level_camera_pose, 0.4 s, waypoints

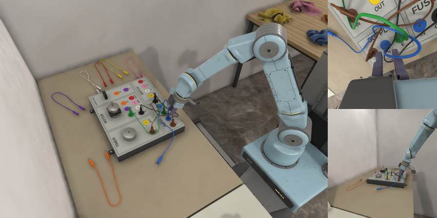R 24 822 718, -38 92 -7, -17 1 99, 20. Base. Camera 918, -1 74 67, 100 2 0
R506706429462592493483501599020 B500500500

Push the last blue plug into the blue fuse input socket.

R505692424481598504522501597020
